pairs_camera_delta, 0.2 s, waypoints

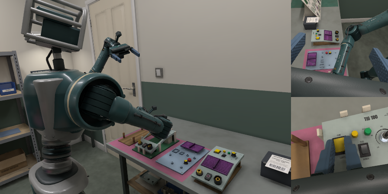R 80 201 1182, 56 52 65, 70 11 -70, 17. L -90 -217 992, 61 53 -59, -80 37 -48, 110. Base. Camera 547, -7 -97 -22

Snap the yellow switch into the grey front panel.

R: position x=+0 y=+9 z=+1 rotation rx=-0.3 ry=-0.1 rz=+0.2 grip=-17 | L: position x=+0 y=+0 z=+1 | base forward=+0 left=+0 turn_left=+0.0
